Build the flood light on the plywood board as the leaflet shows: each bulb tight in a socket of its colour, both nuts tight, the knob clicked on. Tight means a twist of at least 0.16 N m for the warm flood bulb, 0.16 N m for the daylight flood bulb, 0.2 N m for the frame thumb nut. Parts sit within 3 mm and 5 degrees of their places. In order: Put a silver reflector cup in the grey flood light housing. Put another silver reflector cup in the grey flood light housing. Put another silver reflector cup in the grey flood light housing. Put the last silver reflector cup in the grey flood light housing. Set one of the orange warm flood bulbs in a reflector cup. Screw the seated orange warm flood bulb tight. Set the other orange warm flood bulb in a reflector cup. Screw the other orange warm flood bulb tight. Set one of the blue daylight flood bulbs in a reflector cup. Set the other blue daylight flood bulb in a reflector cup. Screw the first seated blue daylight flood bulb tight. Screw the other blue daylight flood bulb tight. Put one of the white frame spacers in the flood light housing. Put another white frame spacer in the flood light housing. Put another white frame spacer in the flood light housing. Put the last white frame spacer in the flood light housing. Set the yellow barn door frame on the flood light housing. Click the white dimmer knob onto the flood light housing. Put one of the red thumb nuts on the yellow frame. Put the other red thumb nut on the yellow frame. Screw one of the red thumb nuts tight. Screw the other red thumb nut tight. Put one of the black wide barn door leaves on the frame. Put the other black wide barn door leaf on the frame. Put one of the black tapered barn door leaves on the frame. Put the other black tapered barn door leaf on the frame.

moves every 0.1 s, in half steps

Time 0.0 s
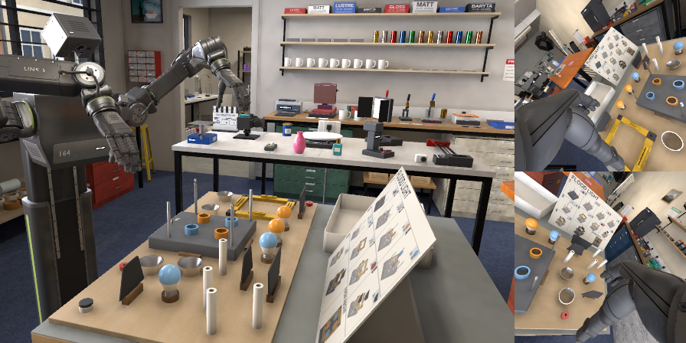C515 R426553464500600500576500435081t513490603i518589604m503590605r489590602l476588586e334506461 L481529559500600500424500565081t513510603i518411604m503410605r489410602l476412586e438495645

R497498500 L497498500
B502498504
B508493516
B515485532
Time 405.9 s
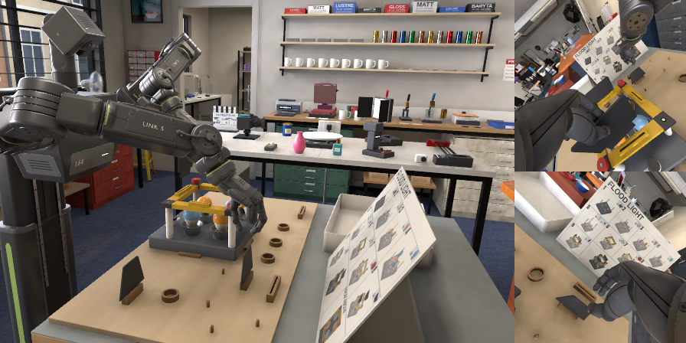C515 R497583443500600500596500474020t513523605i520555605m506555605r492534556l482533550e404520427 L454556505499600493405501530000t513468604i519456605m505457605r491465547l482465543e439488587

R499536501 L486534498
R499516504 L494520503
L497508503
R497500503
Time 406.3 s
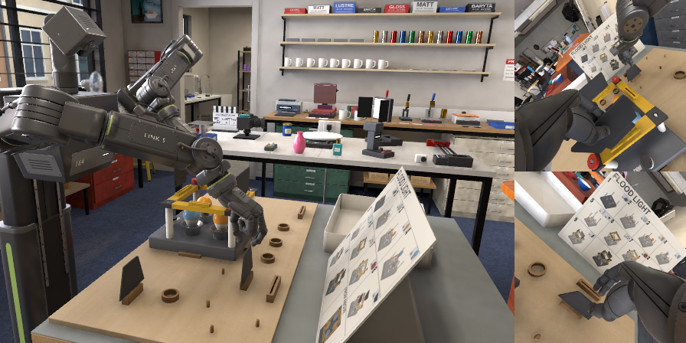C515 R497588443500600500597500474020t513523605i520555605m506555605r492534556l482533550e404523427 L453561504499600493405501530000t513468604i519456605m505457605r491465547l482465543e441489585

hold
L499500501
hold
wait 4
L499500504
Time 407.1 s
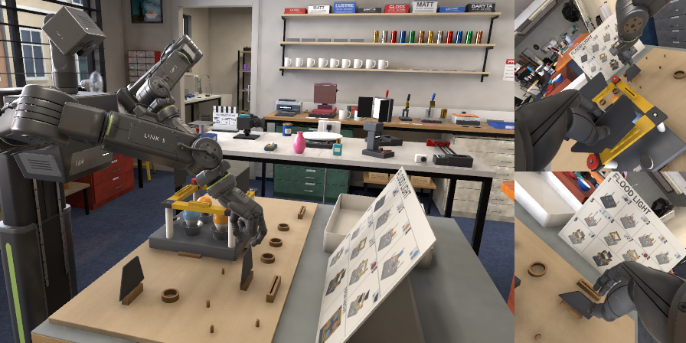C515 R497588443500600500597500474020t513523605i520555605m506555605r492534556l482533550e405523427 L453561504498600493405501530000t513468604i519456605m505457605r491465547l482465543e441489585

R499498504
hold
hold
hold
hold
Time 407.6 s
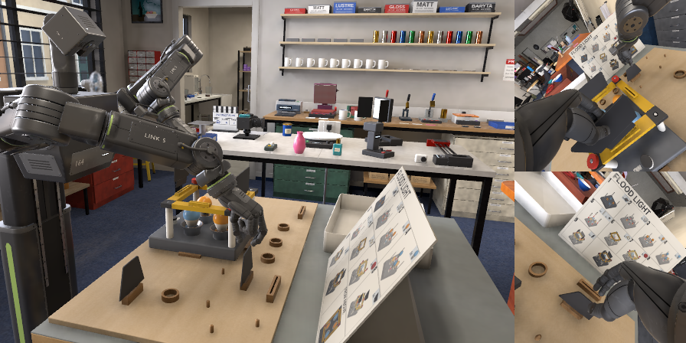C515 R497588443500600500597500474020t513523605i520555605m506555605r492534556l482533550e405523427 L453561504498600493405501530000t513468604i519456605m505457605r491465547l482465543e441489585

L497500503500504497500t500490497i500504499m499506497r500499499
L497502503500506494500t500491497m499505497
L497504503500508492500t500492498
L497506503501508490500
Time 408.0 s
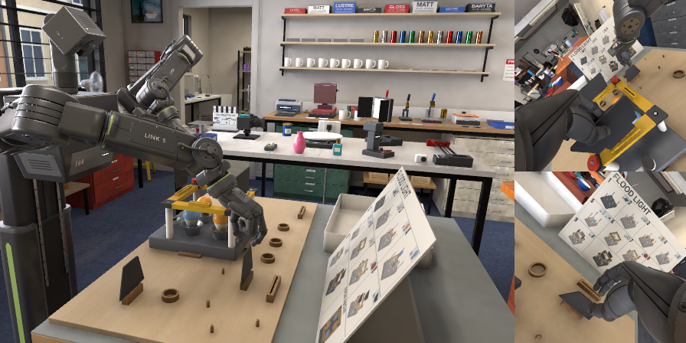C515 R497588443500600500597500474020t513523605i520555605m506555605r492534556l482533550e405523427 L453562504501600493406504533000t513468604i520456605m504457605r491464547l482465543e441489585

L497506503501508490500t500493498i499503499m500504498
L497504503501508493500
L499502501500506494500t500493497
hold
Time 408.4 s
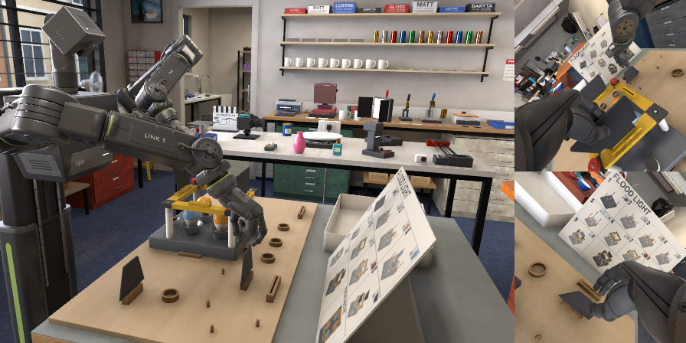C515 R497588443500600500597500474020t513523605i520555605m506555605r492534556l482533550e405523427 L453563504505600493408508537000t513468604i520456605m505457605r491464547l482465543e441489585

hold
hold
Lr500500501
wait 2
L497498503499498499500
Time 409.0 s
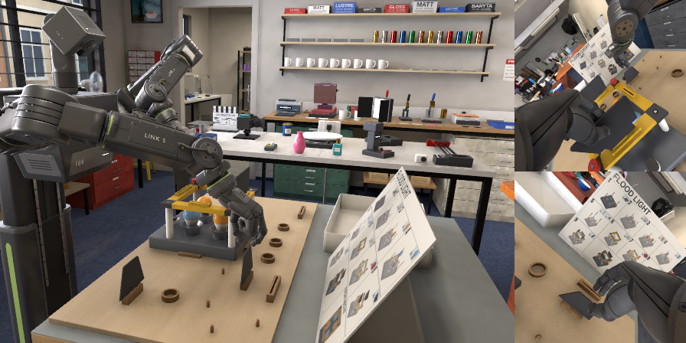C515 R497588443500600500597500474020t513523605i520555605m506555605r492534556l482533550e405523427 L453563504506600493408508538000t513468604i520456605m505457605r491464547l482465543e441489585

L497498503496498499500
hold
L497500503494500500500
hold
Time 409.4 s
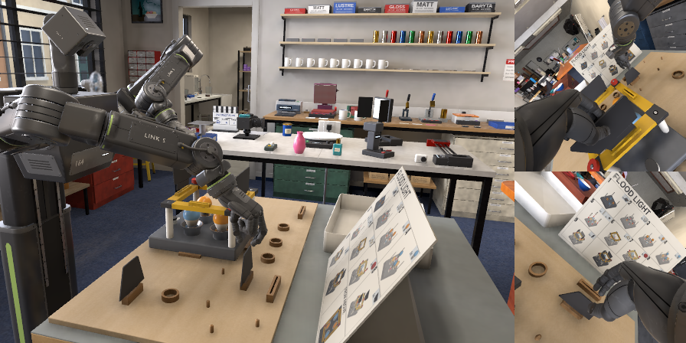C515 R497588443500600500597500474020t513523605i520555605m506555605r492534556l482533550e405523427 L453563504506599491407509537000t513468604i520456605m505457605r491464548l482465543e441489585

hold
L499498501499498499500
hold
hold
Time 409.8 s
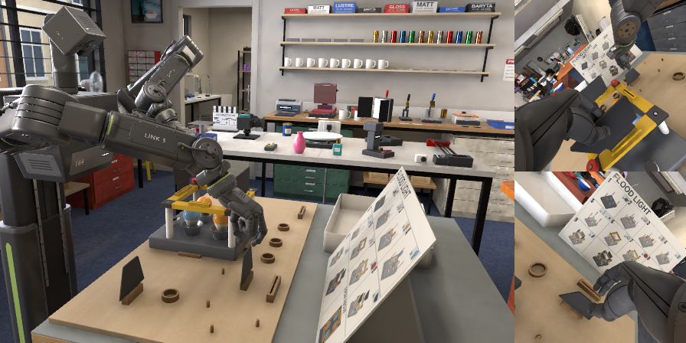C515 R497588443500600500597500474020t513523605i520555605m506555605r492534556l482533550e405523427 L453563504506599490407510536000t513468604i520456605m505457605r491464548l482465543e441490585

hold
L497500503
hold
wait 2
R499508501 L499498501499502501500
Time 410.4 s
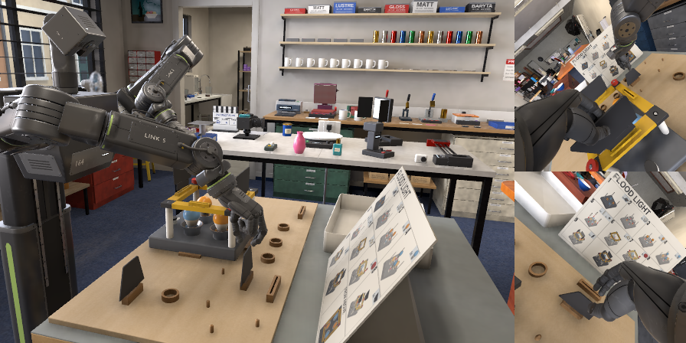C515 R497588443500600500597500474020t513523605i520555605m506555605r492534556l482533550e405523427 L453563504507599490407510536000t513468604i520456605m505457605r491464548l482465543e441490585

R499518501500502500500 L499500501
R499534501e508530500 L499502501
R500546503e508536500 L499506504
R499546501 L499506507
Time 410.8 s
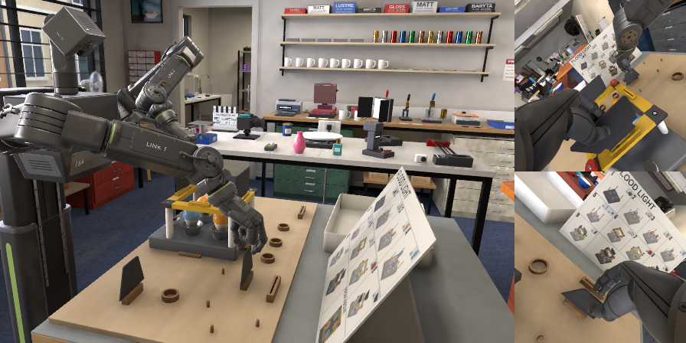C515 R497594443500600500596500473020t513523605i520555605m506555605r492534556l482533550e406526427 L453563504506599489407509537000t513468604i520456605m505457605r491464548l482465543e441490586

R499538501 L500506508
R497524503 L499506507504500498500e497496494
R497514503 L497506500506500497500t500494498i499504498m500503498
L496506496508500497500
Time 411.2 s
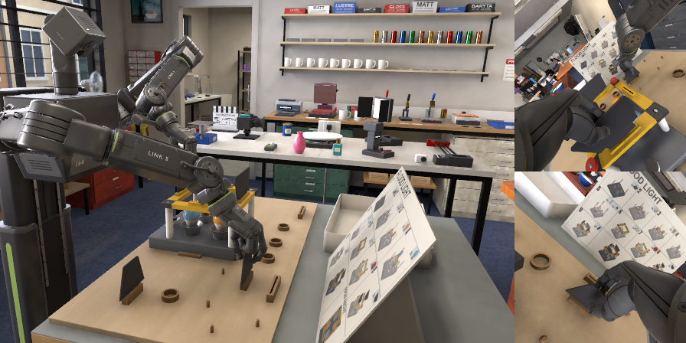C515 R497599443500600500596500473020t513523605i520555605m506555605r492534556l482533550e406529427 L453565505507599491408509537000t513468604i520456605m505457605r491464548l482465543e441490585

L496506496508500497500
R499500501 L497504497507500498500
L499502499504500498500
hold
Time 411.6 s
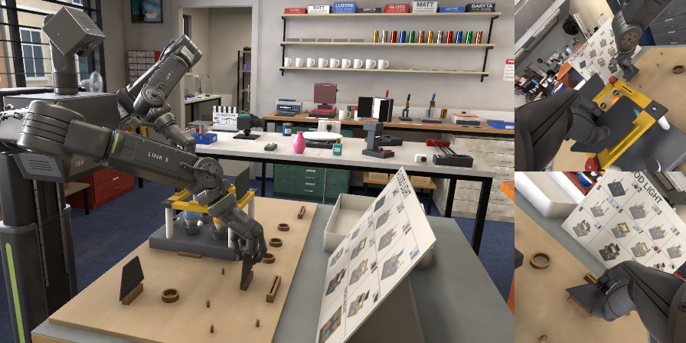C515 R497599443500600500596500473020t513523605i520555605m506555605r492534556l482533550e407529427 L453566504508600495408509537000t513468604i520456605m505457605r491464548l482465543e441490582

hold
hold
Rt500505500i500496500m500495500 L497504503t500489496i499506498m500505498
L497510503
Rt500505500m500495500 L497514503t500488496r500500499
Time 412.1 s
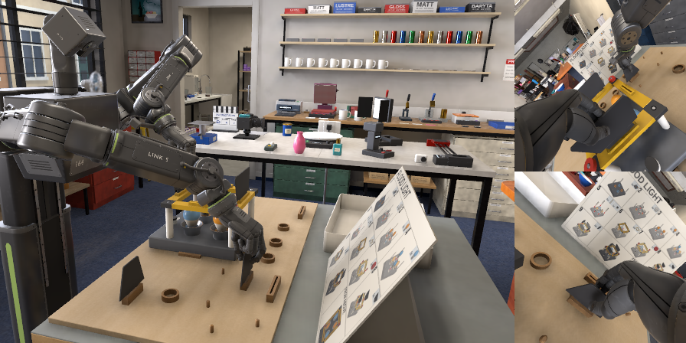C515 R497599443500600500596500473014t513526605i520553605m506552605r492534556l482533550e407529427 L453566504508600495408509537000t513468604i520456605m505457605r491464548l482465543e441490581

Rt500505500i500496500m500495500 L497514503
Rt500505500i500496500m500495500 L499510501i498506497
Rt500505500i500496500m500495500 Lm500506497
Rt500505500i500496500m499494500
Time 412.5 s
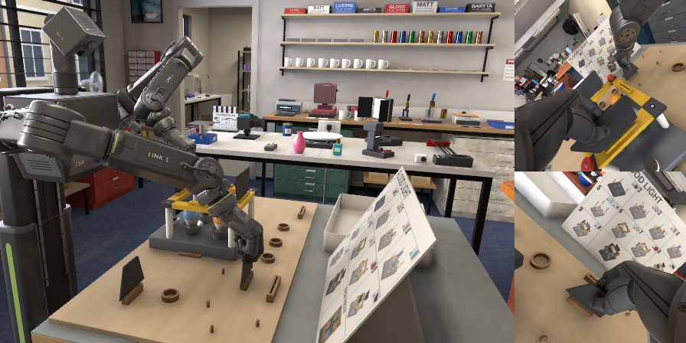C515 R497599443500600500596500473003t513532605i520548605m506546606r492534556l482533550e407529427 L453568504508600495408509537000t513468604i520456605m506457605r491464547l482465543e442491581

Rt500505500i500496500
Rt500500499i500495500m500499499
Rt500502499m500498499
Rt500509497i499499499m500495497r500500499
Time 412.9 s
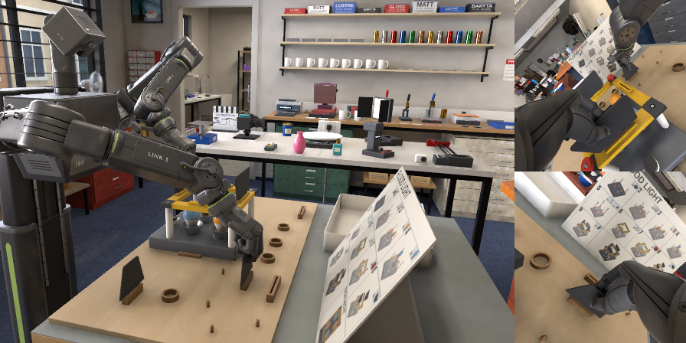C515 R497599443500600500596500473001t513531605i521544606m506544606r492534556l482533550e407529427 L453568504508600495408509537000t513468604i519456605m506457605r491464547l482465543e442491581

Rt501515495i498498498m499493497r500500498l500500498
R497494503t502518494i498496498m499492496r500500497l501500498 Lt500494498i499503499m499503499
R497486503t502516494i499495498 L499500504500502500500t500499500i500501500m500501500
R499474501i499494498m499491496r500500498l501501498 Lt500501500i500499500m500499500
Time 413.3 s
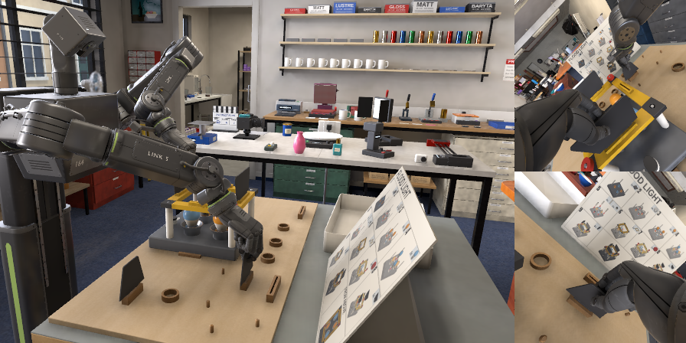C515 R497599443500600500596500473000t513534605i519545605m505545606r492533553l482533548e406529427 L453568504508600495408509537000t513468604i519455605m506457606r491464547l482465543e442491581

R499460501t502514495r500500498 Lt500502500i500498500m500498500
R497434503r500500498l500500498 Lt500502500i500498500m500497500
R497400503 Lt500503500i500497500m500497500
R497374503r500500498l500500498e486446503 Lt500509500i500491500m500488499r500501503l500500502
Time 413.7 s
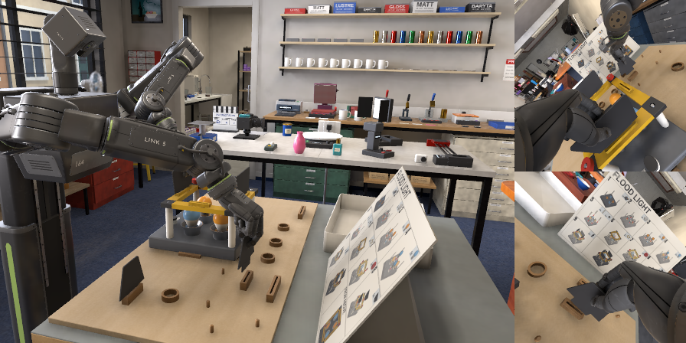C515 R497589443500600500596500473000t513534605i520545605m504544606r492533551l482533546e405525426 L453569504508600495408509538004t513471604i520453605m506454606r491464547l482465543e442491581

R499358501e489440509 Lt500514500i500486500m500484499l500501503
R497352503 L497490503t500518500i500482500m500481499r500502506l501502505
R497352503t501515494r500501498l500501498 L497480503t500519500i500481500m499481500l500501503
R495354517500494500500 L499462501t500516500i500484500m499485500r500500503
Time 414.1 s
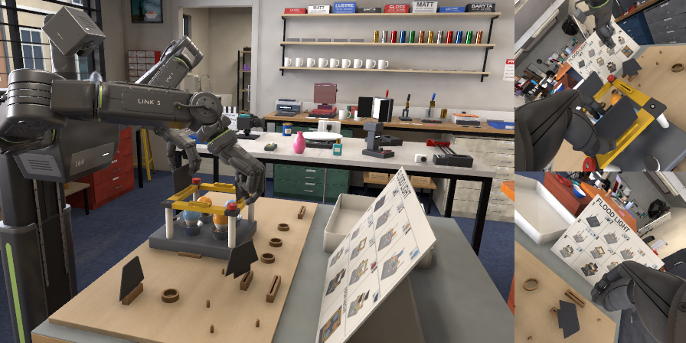C515 R497563443500600500596500473000t513538603i520544605m504540604r492534549l482534544e402516427 L453567504508600495408509538047t513491604i520432605m506431605r492466553l482467547e441490581

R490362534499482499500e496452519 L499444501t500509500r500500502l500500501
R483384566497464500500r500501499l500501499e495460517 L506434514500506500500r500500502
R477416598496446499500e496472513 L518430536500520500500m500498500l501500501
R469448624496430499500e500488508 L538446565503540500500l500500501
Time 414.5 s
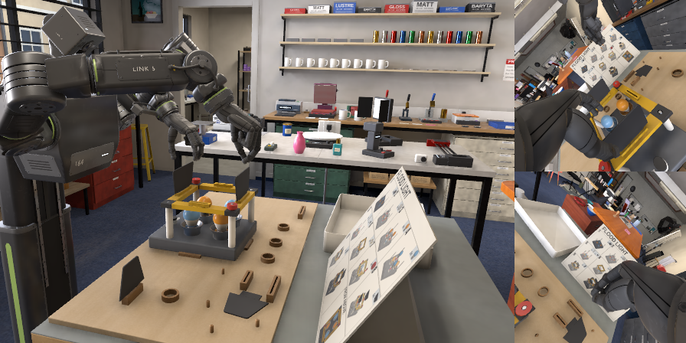C515 R494544454501600499600499494000t513539603i520545605m504540604r492535548l482535543e400509430 L454556507507600495410509544060t513497604i520425605m505425605r492466555l482467548e439488588

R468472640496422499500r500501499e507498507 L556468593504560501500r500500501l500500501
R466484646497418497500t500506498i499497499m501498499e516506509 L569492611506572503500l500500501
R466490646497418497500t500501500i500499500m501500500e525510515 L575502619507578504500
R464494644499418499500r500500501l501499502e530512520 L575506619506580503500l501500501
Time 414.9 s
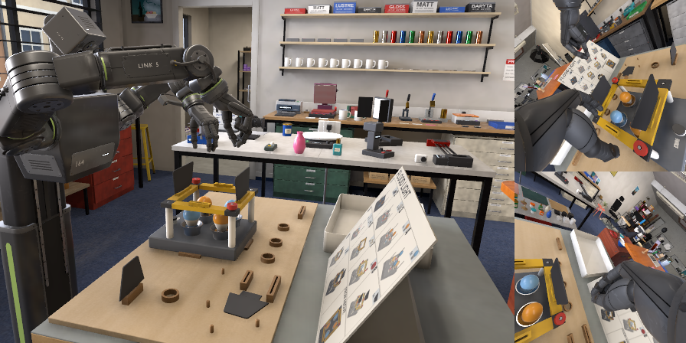C515 R489541477503600497592498540000t514537604i520545605m505540605r492536547l482535542e401508431 L465554525503600497435505575060t513497604i520425605m505424605r492466555l482467549e440498615

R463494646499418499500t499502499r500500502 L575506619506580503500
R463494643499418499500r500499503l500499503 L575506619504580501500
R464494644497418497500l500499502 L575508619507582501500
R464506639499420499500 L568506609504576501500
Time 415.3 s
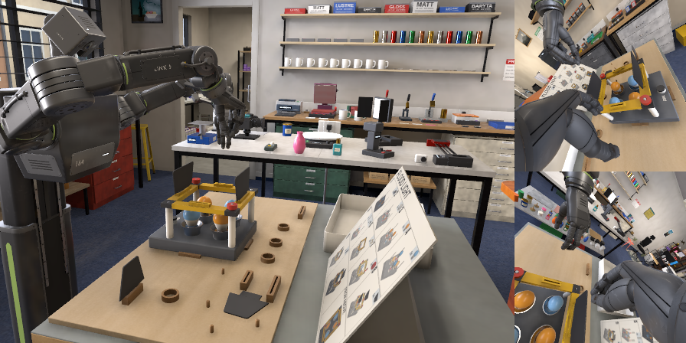C515 R484540498506600496568499573000t514537604i520545605m505541605r492535550l482534545e408510437 L476555542501600498469502595060t513497604i520425605m505424605r492466556l482467550e438514633

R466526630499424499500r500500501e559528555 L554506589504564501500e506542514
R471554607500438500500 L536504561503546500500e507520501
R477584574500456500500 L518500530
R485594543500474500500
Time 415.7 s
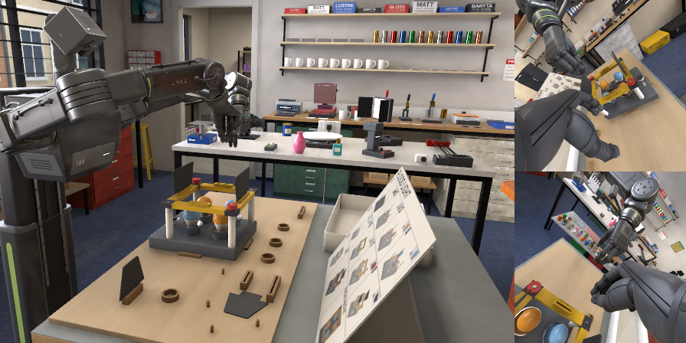C515 R479547517507600497537500593000t514537604i520545605m505541605r492535551l482534546e417515444 L484556555500600499498501600060t513497604i520425605m505424605r492466556l482467550e438520635

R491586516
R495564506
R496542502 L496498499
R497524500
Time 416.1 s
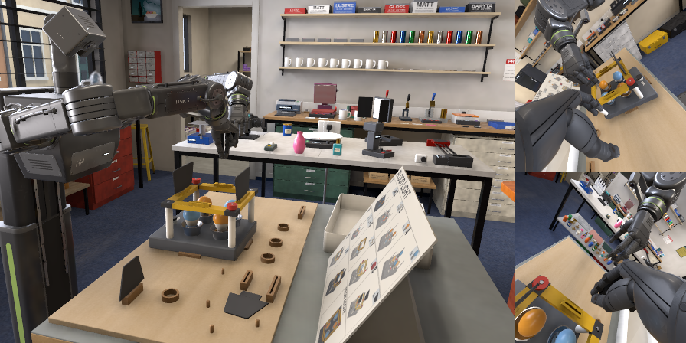C515 R478560520508600498532500595000t514537604i520545605m505541605r492535551l482534546e419521444 L484556555500600500500500600060t513497604i520425605m505424605r492466556l482467550e439520635

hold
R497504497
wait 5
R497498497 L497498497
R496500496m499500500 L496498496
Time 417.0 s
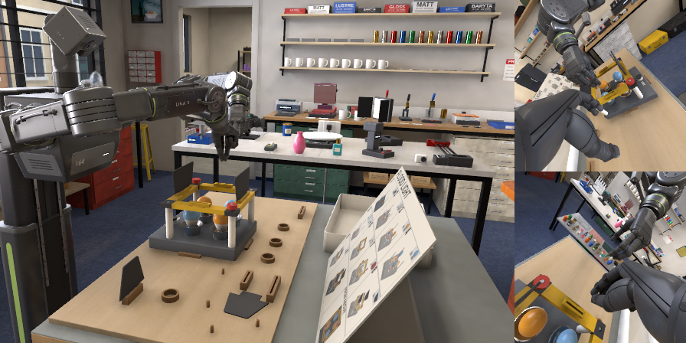C515 R478561519507600498532500595000t514537604i520545605m505541605r492535551l482534546e419522444 L484556555500600500500500600060t513497604i520425605m505424605r492466556l482467550e438520635

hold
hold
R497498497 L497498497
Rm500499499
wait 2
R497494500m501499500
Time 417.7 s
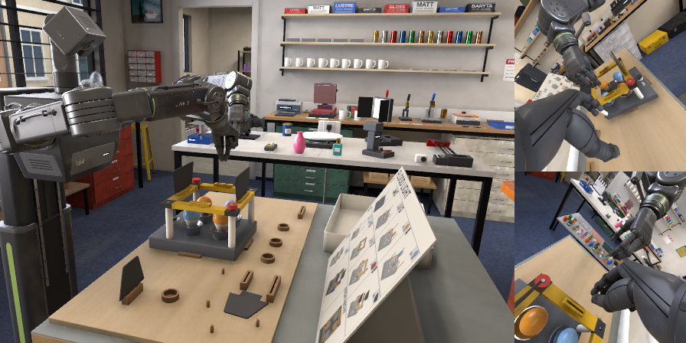C515 R478561519507600498532500595000t514537604i520545605m504541604r492535551l482534546e419522443 L484556555500600500500500600060t513497604i520425605m505424605r492466556l482467550e439520634

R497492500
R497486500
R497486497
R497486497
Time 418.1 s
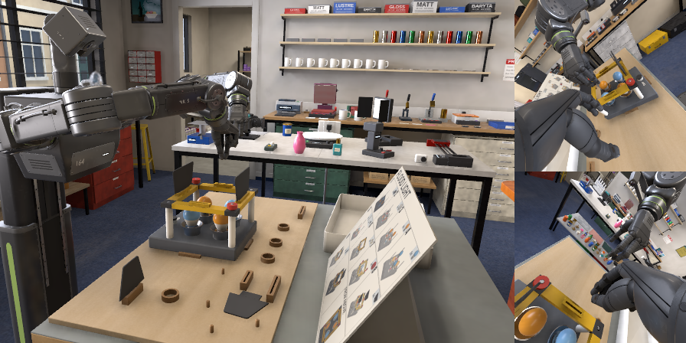C515 R478560519507600498532500595000t514537604i520545605m505541605r492535551l482534546e419522444 L484556555500600500500500600060t513497604i520425605m505424605r492466556l482467550e439520634

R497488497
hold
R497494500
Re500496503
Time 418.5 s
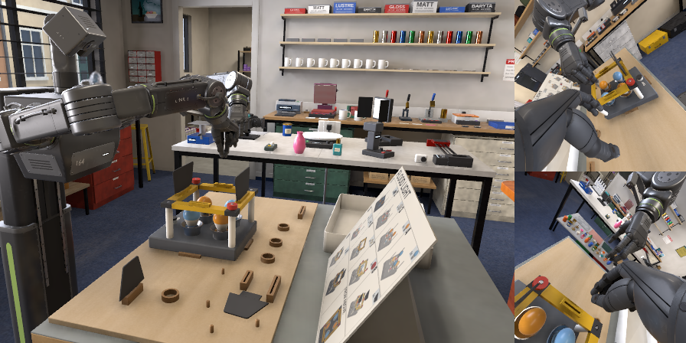C515 R478558519507600498532500595000t514537604i520545605m505541605r492535551l482534546e418521444 L484556555500600500500500600060t513497604i520425605m505424605r492466556l482467550e439520634

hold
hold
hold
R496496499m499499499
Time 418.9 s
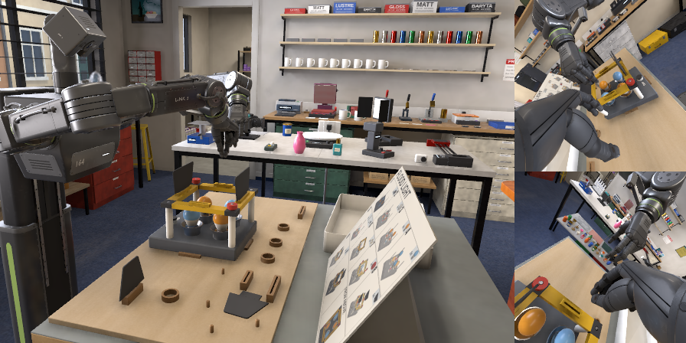C515 R478558519507600498532500595000t514537604i520545605m505541605r492535551l482534546e418520444 L484556555500600500500500600060t513497604i520425605m505424605r492466556l482467550e439520634

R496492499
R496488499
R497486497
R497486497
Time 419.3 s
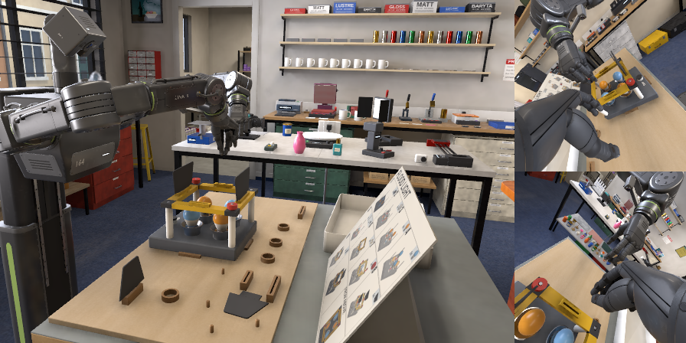C515 R478556519507600498532500595000t514537604i520545605m504541605r492535551l482534546e418520444 L484556555500600500500500600060t513497604i520425605m505424605r492466556l482467550e439520634

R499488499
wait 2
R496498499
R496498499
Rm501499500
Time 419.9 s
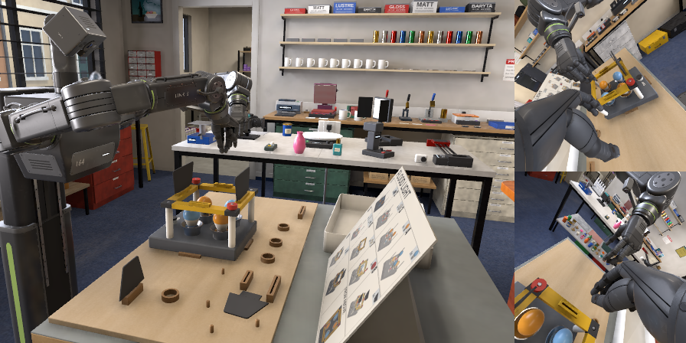C515 R478555519507600498532500595000t514537604i520545605m504541605r492535551l482534546e418519444 L484556555500600500500500600060t513497604i520425605m505424605r492466556l482467550e439520634

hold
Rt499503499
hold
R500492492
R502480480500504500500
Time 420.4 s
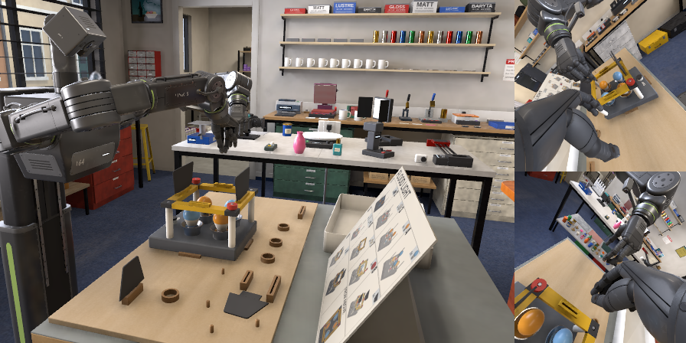C515 R478555519507600498532500595000t514537604i520545605m505541605r492535551l482534546e418519444 L484556555500600500500500600060t513497604i520425605m505424605r492466556l482467550e439520634

R510476452501510501500
R517488417501518501500e475500466
R526502387501524501500e469510454
R531512370501528501500m499499499e466514452
